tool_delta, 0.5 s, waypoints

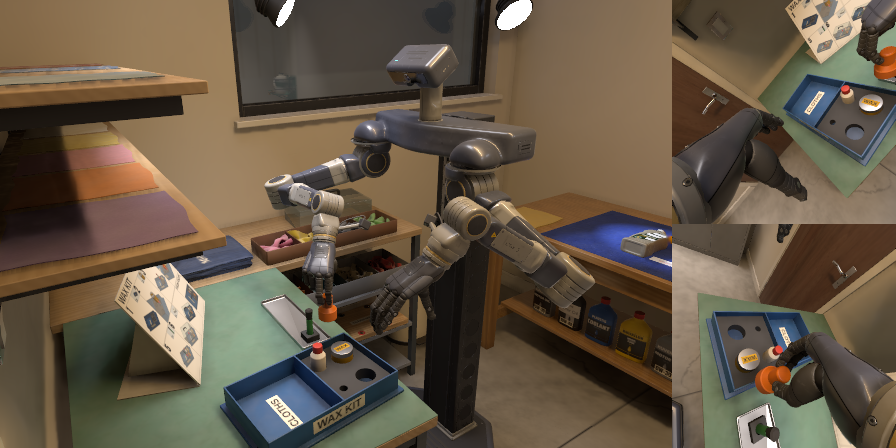R -39 595 1055, 0 100 0, -19 1 -98, 19, tips 15 29 124, 24 63 125, 5 64 125, -11 43 56, -22 42 51. L 122 514 817, 0 100 0, 98 0 22, 96, tips 15 12 123, 21 -106 124, 4 -106 125, -13 -107 122, -28 -104 102. Base. Camera 1576, -1 35 94, 100 3 0

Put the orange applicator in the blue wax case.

R572570503500500489486t500516496i499491497m500492497r500500500l501499501 B500500500
